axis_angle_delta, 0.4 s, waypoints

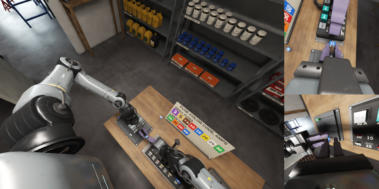R 295 105 141, -13 67 -73, 7 -73 -68, 18. L 283 159 114, 14 -69 -71, -98 -20 0, 18. Base. Camera 196 55 893, 26 41 -88, 84 -55 0

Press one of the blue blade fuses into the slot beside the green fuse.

right position: -0.2 1.1 0.2; rotation: 0.57 -0.50 0.65 4.6
left position: 0.0 0.0 0.0; gripper: 0.9
base: 0.0 0.0 0.0
